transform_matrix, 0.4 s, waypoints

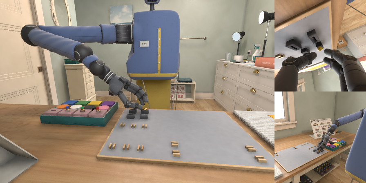R 582 -27 823, -1 76 -65, -90 27 33, 21, tips 0 -22 177, 15 21 178, -15 21 178. Base. Camera 1246 64 1059, -95 -16 -26, -15 99 -2
matrix: -0.431 -0.902 -0.010 0.582 -0.587 0.272 0.762 -0.027 -0.685 0.335 -0.647 0.823; gripper: 0.021; thumb: 0.000 -0.022 0.177; index: 0.015 0.021 0.178; middle: -0.015 0.021 0.178
base: 0.000 0.000 0.000

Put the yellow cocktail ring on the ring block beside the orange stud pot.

matrix: -0.433 -0.902 -0.010 0.580 -0.579 0.270 0.769 -0.028 -0.691 0.338 -0.639 0.806; gripper: 0.022; thumb: 0.000 -0.023 0.176
